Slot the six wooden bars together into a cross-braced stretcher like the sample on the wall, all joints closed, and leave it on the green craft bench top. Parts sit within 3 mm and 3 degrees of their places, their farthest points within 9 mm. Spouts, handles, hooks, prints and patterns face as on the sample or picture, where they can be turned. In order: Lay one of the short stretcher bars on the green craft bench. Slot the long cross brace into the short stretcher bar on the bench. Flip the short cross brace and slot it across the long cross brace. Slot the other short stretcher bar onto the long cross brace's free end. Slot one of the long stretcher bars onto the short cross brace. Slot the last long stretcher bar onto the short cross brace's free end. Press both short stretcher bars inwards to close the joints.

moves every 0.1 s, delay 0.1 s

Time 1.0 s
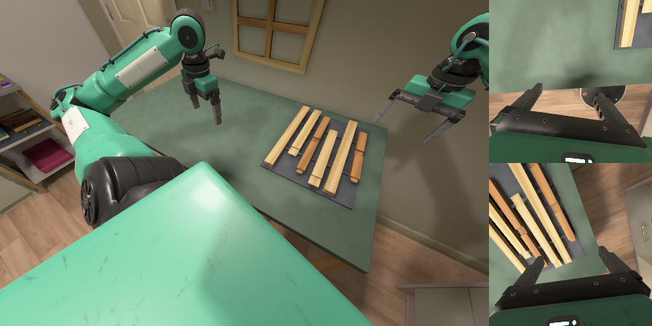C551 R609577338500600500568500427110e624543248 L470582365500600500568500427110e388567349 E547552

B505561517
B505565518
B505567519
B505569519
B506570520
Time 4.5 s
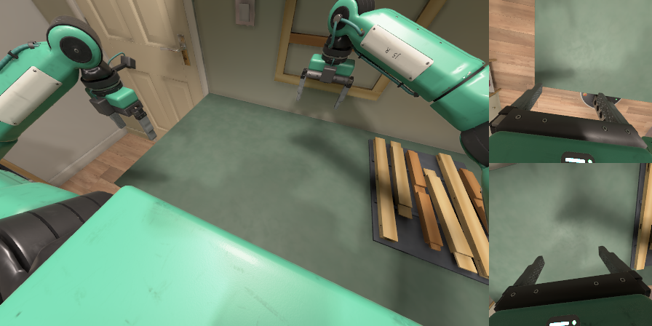C552 R539576379500600500596500473110e599543311 L406581330500600500596500473110e344566275 E515552

E389501
E422501
hold
hold
L501499499
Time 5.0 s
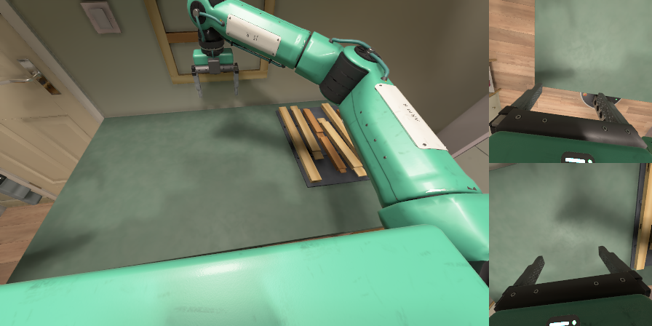C552 R477576383500600500599500513110e559543344 L375581285500600500599500513110e340566210 E492553

hold
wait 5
L501500500500499500500
L501500501500498499500
L501500502500497499500
L501501502500497499500e499502502
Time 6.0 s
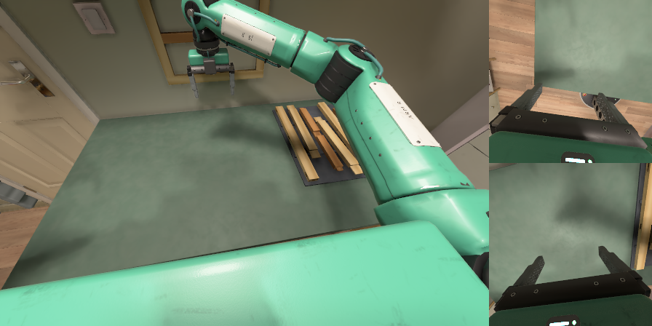C552 R476576383500600500599500514110e559543344 L374582285501600500599499515110e340566209 E491553

L502502503501496499500e500504504
L502502504501495499500
L502502504500494498500e499503503
L501503504500494498500e500505506
R501499499 L501503506500493498500e499505505
